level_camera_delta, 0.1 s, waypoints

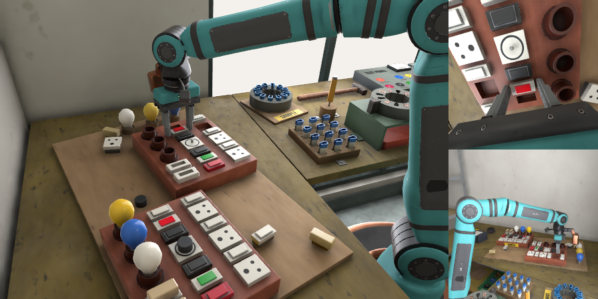R -110 500 838, 0 100 0, -84 0 -54, 55. Base. Camera 568, 2 56 83, 100 -3 0

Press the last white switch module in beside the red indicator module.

R500501500500501500501 B500500500
